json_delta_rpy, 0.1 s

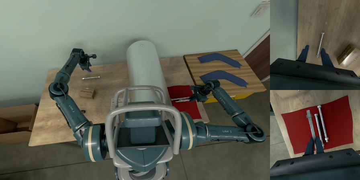R 288 -420 878, 1 26 -97, 100 -2 0, 8. L 638 329 928, 20 -3 -98, -98 4 -20, 40. Base. Camera -54 28 1728, 48 -5 -87, -11 -99 -1

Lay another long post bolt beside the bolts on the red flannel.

{"right": {"grip": 0.00}, "left": {"position": {"x": -0.2, "y": 0.1, "z": -9.1}, "rotation": {"roll": 0.0, "pitch": 0.5, "yaw": 0.9}}}
